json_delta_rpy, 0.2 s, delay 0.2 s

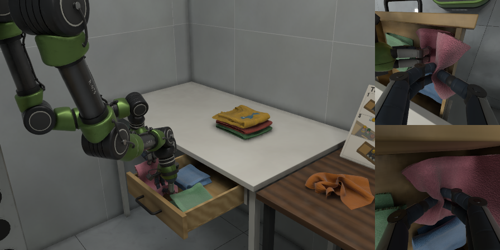R 472 37 698, 5 43 -90, -1 90 43, 3, tips 0 -8 142, 12 12 145, -12 12 146. L 473 122 787, 8 -41 -91, 1 91 -41, 1, tips 0 8 142, 12 -10 146, -12 -11 146. Base. Camera -182 -1034 1479, 55 74 -38, 79 -61 -5

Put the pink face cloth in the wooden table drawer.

{"right": {"position": {"x": 0.8, "y": -2.8, "z": 1.6}, "grip": 0.09, "thumb": {"thumb_x": 0.0, "thumb_y": -16.1, "thumb_z": 7.1}, "index": {"index_x": 0.0, "index_y": 13.2, "index_z": 5.1}, "middle": {"middle_x": 0.0, "middle_y": 13.2, "middle_z": 5.0}}, "left": {"position": {"x": -0.3, "y": 0.3, "z": -0.6}, "grip": 0.00}}
